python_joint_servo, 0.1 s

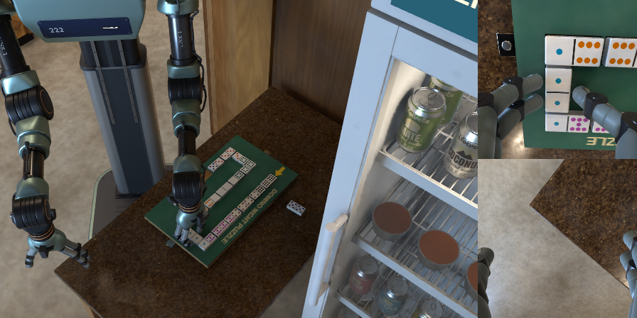R joints 33 -15 57 -12 -91 -82, 580 -108 110, 0 0 -100, 0 100 0, 126, tips 0 -75 146, 12 74 147, -12 74 147. L joints 10 0 79 0 -89 -45, 475 239 33, 0 0 -100, -70 71 0, 30, tips 0 24 145, 12 -23 147, -12 -22 147. Torso joints 823. Base. Camera 1304 316 1398, -63 4 -78, 7 100 0
right.servo_j([0.580, -0.253, 0.995, -0.211, -1.589, -1.433])
right.gripper.move(0.126)
right.move_thumb(0.000, -0.075, 0.146)
right.move_index(0.012, 0.074, 0.147)
right.move_middle(-0.012, 0.074, 0.147)
left.servo_j([0.178, 0.005, 1.380, 0.008, -1.552, -0.791])
left.gripper.move(0.030)
left.move_thumb(0.000, 0.024, 0.145)
left.move_index(0.012, -0.023, 0.147)
left.move_middle(-0.012, -0.022, 0.147)
torso.move(0.823)
base.move(0.000, 0.000, 0.000)

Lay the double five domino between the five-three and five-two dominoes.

left.gripper.move(0.037)
left.move_thumb(0.000, 0.028, 0.145)
left.move_index(0.012, -0.027, 0.147)
left.move_middle(-0.012, -0.026, 0.147)
base.move(0.000, 0.000, -0.001)
